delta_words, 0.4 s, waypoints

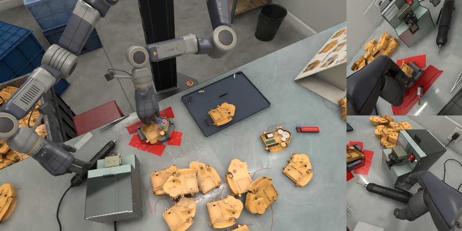R -338 655 235, 12 95 28, 73 10 -68, 60, tips 15 10 124, 23 84 125, 6 85 125, -10 40 66, -21 39 60. L -130 686 394, 2 100 1, -15 0 99, 0, tips 21 -44 80, 16 -57 126, 6 -43 75, -10 -40 66, -22 -39 60. Base. Camera 738, -4 86 51, 100 4 0

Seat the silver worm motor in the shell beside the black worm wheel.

R down 1 open 1t500500500i501501500m500500500r500500500l500500500 L right 1 near 1 tipaway 0t501500500i501505499m500500500r500500500l499500501 B500500500
